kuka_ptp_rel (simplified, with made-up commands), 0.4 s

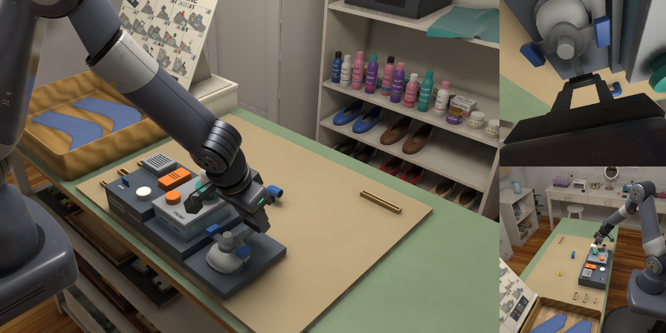R joints 41 40 100 34 27 110, 452 -266 92, 39 0 -92, -1 100 0, 43. Torso joints 537. Base. Camera -69 -800 716, 57 60 -56, 72 -70 -2

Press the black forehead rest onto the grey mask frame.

PTP_REL {A1 -0.01, A2 -0.54, A3 0.03, A4 0.70, A5 0.46, A6 -0.89}
GRIP(32.9)
SET_base({forward 0.3, left 0.0, turn_left 0.02})
